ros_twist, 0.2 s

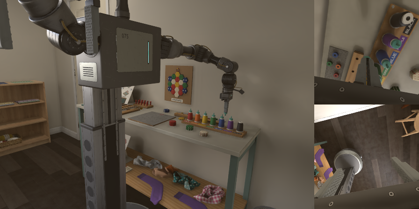R 425 -468 1250, 0 0 -100, 0 -100 0, 110. L 326 649 919, 0 0 -100, 9 -100 0, 4. Base. Camera 721 -604 1226, -60 77 -22, 79 62 2

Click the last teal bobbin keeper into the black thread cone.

right_twist: {linear: {x: 0.000, y: 0.000, z: 0.000}, angular: {x: 0.00, y: 0.00, z: 0.00}}
right_gripper: {position: 0.110}
left_twist: {linear: {x: 0.208, y: -0.105, z: 0.014}, angular: {x: 0.00, y: 0.00, z: 0.20}}
left_gripper: {position: 0.000}
cmd_vel: {linear: {x: 0.000, y: 0.000}, angular: {z: 0.00}}
